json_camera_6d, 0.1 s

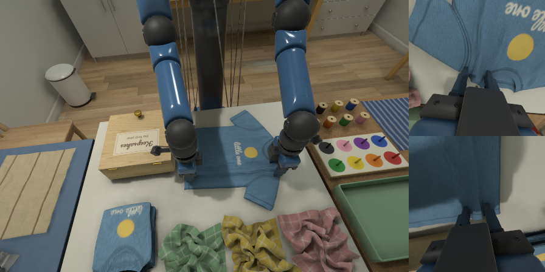R -48 127 643, 4 59 81, 6 81 -59, 37. L 245 106 644, 4 58 81, -6 -81 58, 39. Base. Camera 609, -4 -58 -81
{"right": {"position": [-0.048, 0.127, 0.643], "rotation": [0.997, -0.074, 0.004, 0.062, 0.806, -0.589], "gripper": 0.037}, "left": {"position": [0.245, 0.106, 0.644], "rotation": [-0.998, 0.070, -0.006, -0.060, -0.811, 0.583], "gripper": 0.039}, "base": [0.000, 0.000, 0.000]}

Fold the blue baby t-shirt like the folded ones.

{"right": {"position": [-0.049, 0.128, 0.646], "rotation": [0.997, -0.073, 0.004, 0.062, 0.807, -0.587], "gripper": 0.040}, "left": {"position": [0.246, 0.107, 0.646], "rotation": [-0.997, 0.071, -0.005, -0.060, -0.811, 0.582], "gripper": 0.039}, "base": [0.000, 0.000, 0.000]}
